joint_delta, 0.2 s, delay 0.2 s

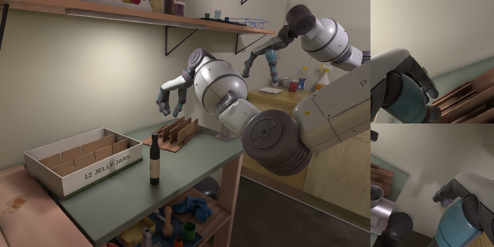R joints 82 35 -56 118 36 -98 62, 698 -60 273, 0 0 -100, 100 0 0, 119, tips 21 -14 152, 30 130 154, 6 130 155. L joints 63 25 -29 86 9 -80 46, 888 263 118, 8 2 -100, -92 -39 -8, 14, tips 21 -41 153, 29 -76 155, 6 -75 154. Torso joints 465. Base. Camera 159 853 408, 69 -64 -34, -66 -75 5

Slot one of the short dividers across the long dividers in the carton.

L508478491489480492514500t500500500i500501500m500501500 B500500500
